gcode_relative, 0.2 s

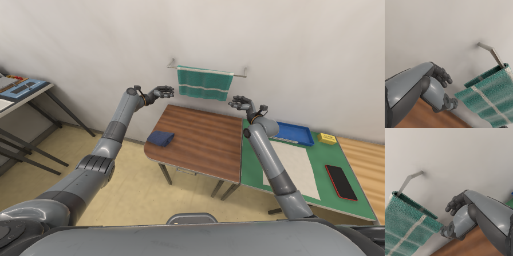R 651 -234 999, 60 79 -11, 78 -61 -13, 39, tips 17 19 124, 26 75 125, 6 75 125, -15 75 121. L 745 102 992, 5 -99 -11, -99 -6 15, 40, tips 17 -19 124, 26 -75 125, 6 -75 125, -15 -75 121. Base. Head -2 52. Camera 126 -2 1443, 62 -2 -78, -3 -100 0

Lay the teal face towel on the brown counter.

T1 G91 G1 X9.6 Y16.7 Z-1.1 A0.0 B0.0 C0.0 S39.3
T2 G91 G1 X0.6 Y-20.0 Z-1.2 A0.0 B0.0 C0.0 S39.7
